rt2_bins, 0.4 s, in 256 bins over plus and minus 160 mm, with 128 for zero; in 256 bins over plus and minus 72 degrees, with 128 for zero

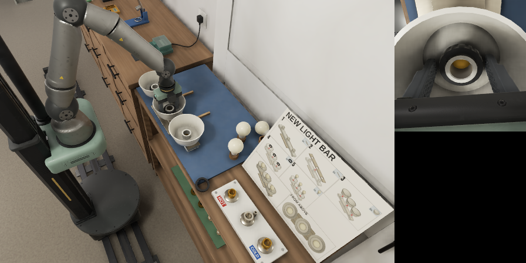R 440 -91 58, 0 0 -100, 100 5 0, 63. Base. Camera 147 -887 953, 30 55 -78, 88 -47 1

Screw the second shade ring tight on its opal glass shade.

0 128 128 128 128 128 213 109 128 128 128
